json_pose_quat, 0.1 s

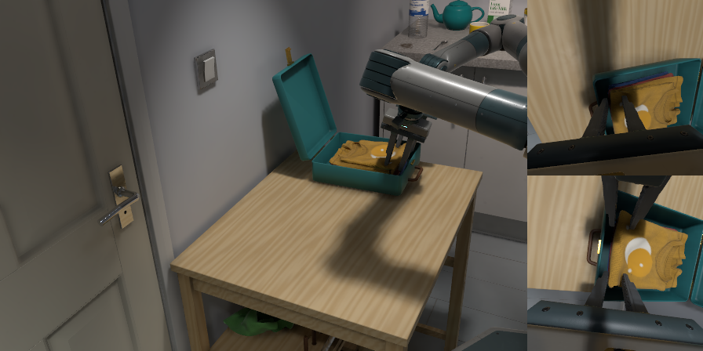R 427 -399 83, 26 9 -96, 95 -21 23, 32. L 453 -275 82, 20 -18 -96, 95 -21 24, 32. Base. Camera 401 1249 858, 26 -84 -47, -96 -26 -7
{"right": {"position": [0.427, -0.399, 0.083], "rotation": [0.048, 0.768, 0.626, 0.127], "gripper": 0.032}, "left": {"position": [0.453, -0.275, 0.082], "rotation": [0.135, 0.778, 0.613, 0.021], "gripper": 0.032}, "base": [0.000, 0.000, 0.000]}

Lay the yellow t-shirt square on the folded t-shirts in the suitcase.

{"right": {"position": [0.428, -0.399, 0.099]}, "left": {"position": [0.455, -0.275, 0.098]}}
